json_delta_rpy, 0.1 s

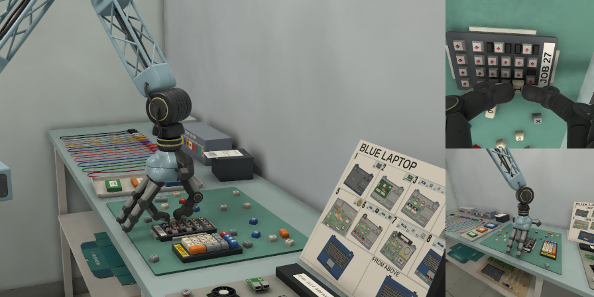R 495 -310 36, -1 1 -100, -98 21 1, 8, tips 0 -19 159, 30 115 165, 0 13 161, -30 115 165. Camera -206 -1581 561, 54 81 -24, 83 -56 -1

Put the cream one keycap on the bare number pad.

{"arm": {"grip": 0.08, "thumb": {"thumb_x": 0.0, "thumb_y": -1.1, "thumb_z": 0.1}, "middle": {"middle_x": 0.0, "middle_y": 1.1, "middle_z": 0.1}}}
